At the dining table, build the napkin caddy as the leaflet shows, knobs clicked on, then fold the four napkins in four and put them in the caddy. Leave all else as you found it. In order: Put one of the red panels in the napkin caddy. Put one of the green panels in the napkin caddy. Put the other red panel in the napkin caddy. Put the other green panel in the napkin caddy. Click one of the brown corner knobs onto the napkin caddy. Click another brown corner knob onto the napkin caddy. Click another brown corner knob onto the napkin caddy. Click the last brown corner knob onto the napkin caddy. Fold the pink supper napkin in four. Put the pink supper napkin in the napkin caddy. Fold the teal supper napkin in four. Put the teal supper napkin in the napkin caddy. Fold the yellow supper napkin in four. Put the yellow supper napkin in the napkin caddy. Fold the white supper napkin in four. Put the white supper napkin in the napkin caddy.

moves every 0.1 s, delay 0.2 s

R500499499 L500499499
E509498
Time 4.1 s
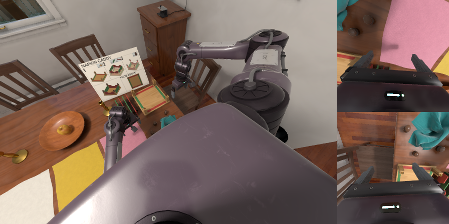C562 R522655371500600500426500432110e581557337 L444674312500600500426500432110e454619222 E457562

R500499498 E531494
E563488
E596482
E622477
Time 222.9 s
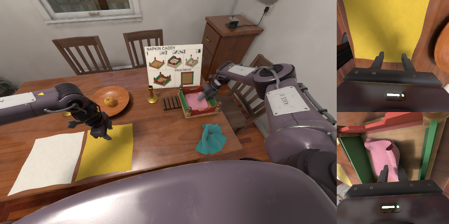C556 R561658382454588490587547517026e585559317 L424641310500600500481500598050e380539260 E488556

R506487499
R506486500
R506486500
R506486499
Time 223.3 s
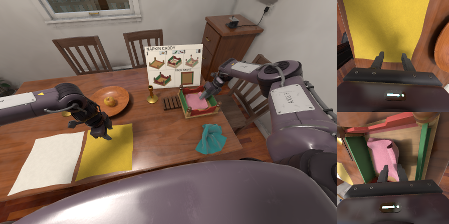C556 R563653383454588490587547517026e586555316 L424641310500600500481500598050e380539260 E488556

R506486498
R505484497501501498500
R505481494502500494500e508487497
R506478492502500490500e508486496
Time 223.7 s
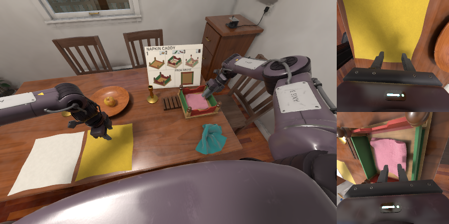C556 R566648383455589491587546517026e589551315 L424641310500600500481500598050e380539260 E488556

R505476491502500489500e510484495
R504477490502500489500
R504478490502500489500
R503482492502500491500
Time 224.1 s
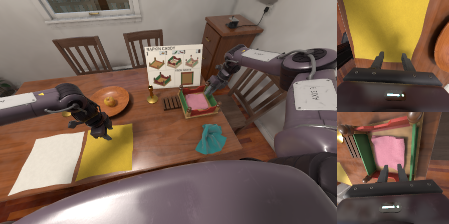C556 R568638380468594494593533518026e596543311 L424642310500600500481500598050e380539260 E488556

R502488495501500494500
R501493497500500497500
R500497498
hold
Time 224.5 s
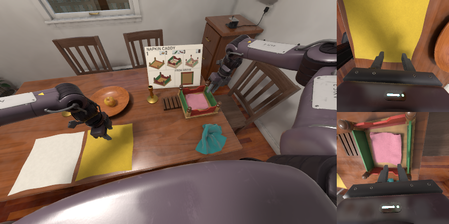C556 R570632378479598496596521519026e598539310 L424641310500600500481500598050e380539260 E488556

hold
hold
B499497500
B496487499
B492474499
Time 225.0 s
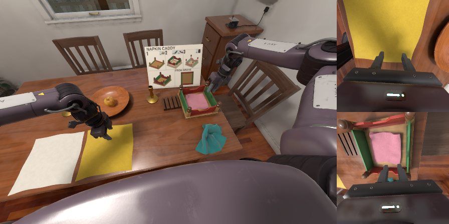C556 R570631378479598496596521519026e598539309 L424641310500600500481500598050e381539260 E488556

B487461499
B484452498
B483447497
B483447497
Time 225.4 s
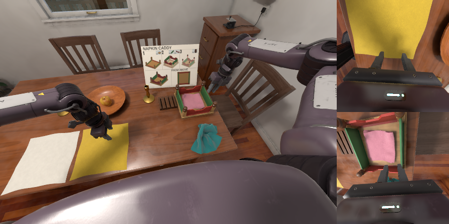C556 R571631377480598496596521519026e603539308 L426642310501600500481500598050e386539260 E488556

B483450498
B486457498
B489466498
B493478499
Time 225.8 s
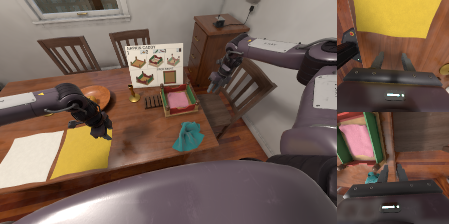C556 R569632378479598496596521519026e599539309 L424641310500600500481500598050e382539260 E488556

hold
hold
hold
hold
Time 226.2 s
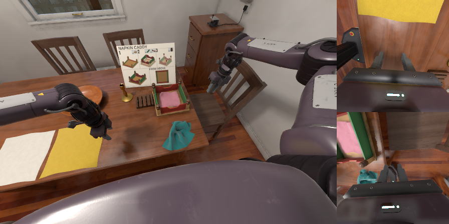C556 R568632378479598496596521519026e595539310 L423641310500600500481500598050e378539260 E488556

hold
hold
hold
hold
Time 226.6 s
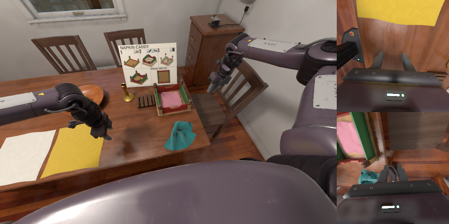C556 R570631378479598496596521519026e598539309 L424641310500600500481500598050e381539260 E488556

hold
hold
R499499495500501499500 L506499498500502500500
R499499491500502498503 L516499498500504500497
